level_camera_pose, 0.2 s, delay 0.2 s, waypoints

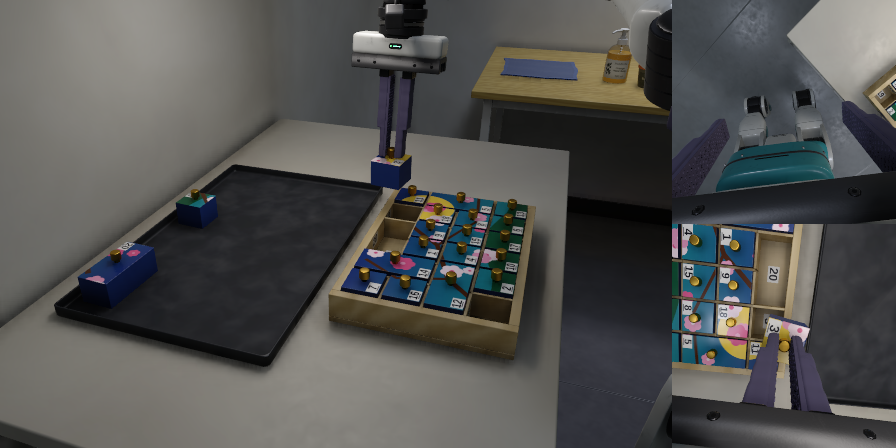R 84 338 862, -4 99 -11, -93 0 36, 13. L 264 122 316, 0 100 0, -57 0 82, 128. Base. Camera 484, 0 48 88, 100 1 0
R521584465496599489407500536013 L566530329500600500443500582128 B500500500

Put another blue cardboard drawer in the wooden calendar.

R526593462498599487403501522000
